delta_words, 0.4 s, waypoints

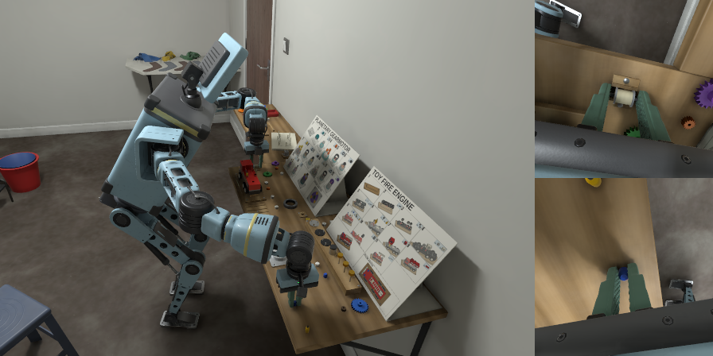R 111 856 724, 0 100 0, -96 0 -27, 12. L -24 851 1540, 0 100 0, 96 0 27, 33. Base. Camera 871, 2 51 86, 100 -4 0

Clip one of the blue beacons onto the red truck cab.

R up 21 away 1 close 11 L up 22 near 1 tipaway 0 close 9 B500500500
